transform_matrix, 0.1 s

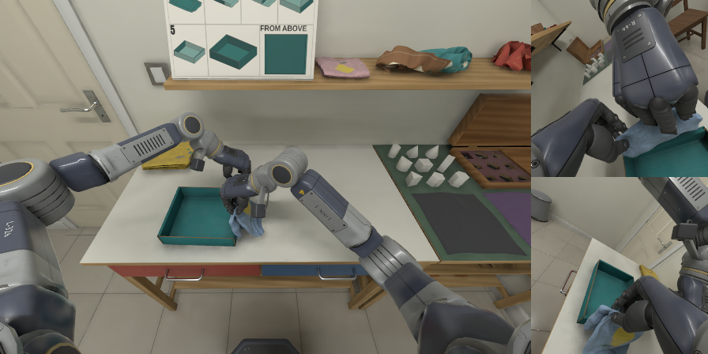R 458 87 959, 3 11 -99, 31 94 11, 0, tips 14 38 125, 21 53 126, 3 53 126, -12 47 122, -27 49 109. L 565 82 954, 0 -1 -100, -14 99 -1, 2, tips 15 -31 124, 24 -48 125, 3 -48 126, -13 -47 121, -27 -49 109. Base. Head 0 46. Camera 115 1 1447, 70 0 -72, 0 -100 0
right matrix: -0.950 0.309 0.034 0.458 0.311 0.944 0.109 0.087 0.001 0.114 -0.993 0.959; gripper: 0.000; thumb: 0.014 0.038 0.125; index: 0.021 0.053 0.126; middle: 0.003 0.053 0.126; ring: -0.012 0.047 0.122; little: -0.027 0.049 0.109
left matrix: -0.991 -0.137 0.004 0.565 -0.137 0.991 -0.009 0.082 -0.003 -0.010 -1.000 0.954; gripper: 0.002; thumb: 0.015 -0.031 0.124; index: 0.024 -0.048 0.125; middle: 0.003 -0.048 0.126; ring: -0.013 -0.047 0.121; little: -0.027 -0.049 0.109
base: 0.000 0.000 0.000
head: -0.001 0.799

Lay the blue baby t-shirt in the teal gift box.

right matrix: -0.961 0.275 0.038 0.458 0.278 0.953 0.118 0.126 -0.004 0.124 -0.992 0.950; thumb: 0.018 0.063 0.115; index: 0.020 0.038 0.120; middle: 0.004 0.045 0.122; ring: -0.013 0.047 0.121; little: -0.027 0.050 0.109
left matrix: -0.992 -0.128 0.003 0.565 -0.128 0.992 -0.019 0.119 -0.001 -0.019 -1.000 0.945; gripper: 0.000; thumb: 0.017 -0.055 0.116; index: 0.020 -0.037 0.120; middle: 0.004 -0.041 0.122
head: -0.001 0.797
